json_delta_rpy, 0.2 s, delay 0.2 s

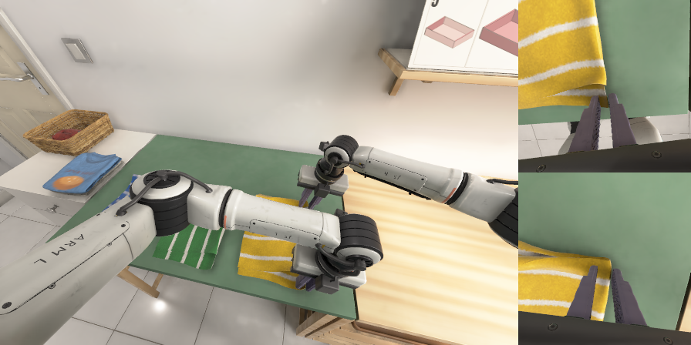R 528 -160 807, 12 12 -99, -19 -97 -14, 23. L 288 -112 809, 3 13 -99, -20 -97 -13, 15. Base. Head 0 45. Camera 151 0 1339, 71 0 -71, 0 -100 0

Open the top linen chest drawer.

{"right": {"position": {"x": -1.0, "y": -6.6, "z": 10.5}, "grip": 0.24}, "left": {"position": {"x": -0.8, "y": -6.5, "z": 10.8}, "grip": 0.24}}
